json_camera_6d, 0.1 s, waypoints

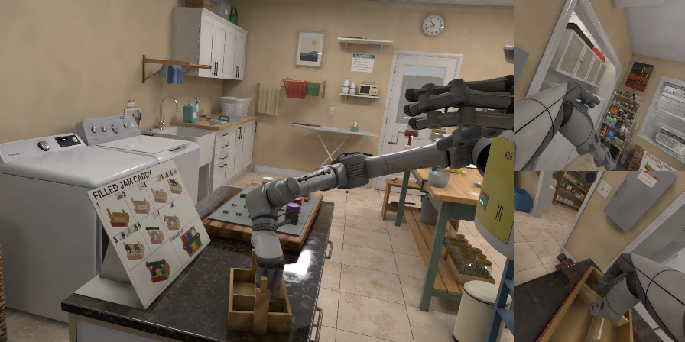R 32 293 904, -8 99 10, 14 11 -98, 14, tips 15 29 134, 16 72 135, 7 47 77, -11 44 71. L 217 -60 466, -78 14 61, 62 29 73, 104, tips 9 10 133, 25 -112 135, 6 -113 135, -11 -113 131. Base. Camera 1465, 9 -97 -23
{"right": {"position": [0.032, 0.293, 0.904], "rotation": [0.987, 0.069, 0.145, 0.137, 0.107, -0.985], "gripper": 0.014, "thumb": [0.015, 0.029, 0.134], "index": [0.016, 0.072, 0.135], "middle": [0.007, 0.047, 0.077], "ring": [-0.011, 0.044, 0.071]}, "left": {"position": [0.217, -0.060, 0.466], "rotation": [0.077, -0.947, 0.311, 0.617, 0.290, 0.732], "gripper": 0.104, "thumb": [0.009, 0.010, 0.133], "index": [0.025, -0.112, 0.135], "middle": [0.006, -0.113, 0.135], "ring": [-0.011, -0.113, 0.131]}, "base": [0.000, 0.000, 0.000]}

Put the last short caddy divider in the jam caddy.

{"right": {"position": [0.038, 0.213, 0.890], "rotation": [0.987, 0.068, 0.144, 0.137, 0.106, -0.985], "gripper": 0.014, "thumb": [0.014, 0.029, 0.134], "index": [0.016, 0.072, 0.135], "middle": [0.007, 0.047, 0.080], "ring": [-0.011, 0.044, 0.071]}, "left": {"position": [0.217, -0.060, 0.466], "rotation": [0.078, -0.947, 0.312, 0.616, 0.292, 0.732], "gripper": 0.104, "thumb": [0.009, 0.010, 0.133], "index": [0.025, -0.112, 0.135], "middle": [0.006, -0.113, 0.135], "ring": [-0.011, -0.113, 0.131]}, "base": [0.000, 0.001, 0.000]}
